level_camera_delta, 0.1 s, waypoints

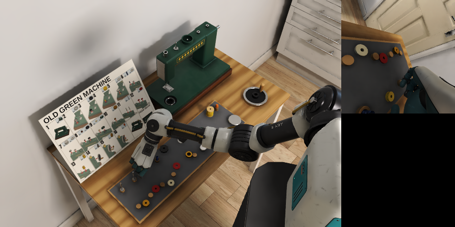R -109 1191 648, -33 94 8, -25 0 -97, 24, tips 16 20 106, 16 74 108, 6 44 74, -10 40 66, -21 39 60. Base. Camera 1222, 0 80 61, 100 0 0

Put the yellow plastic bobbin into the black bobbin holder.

R500502500500500500496t501504500i501495500m500500499r500500500l500500500 B500500500
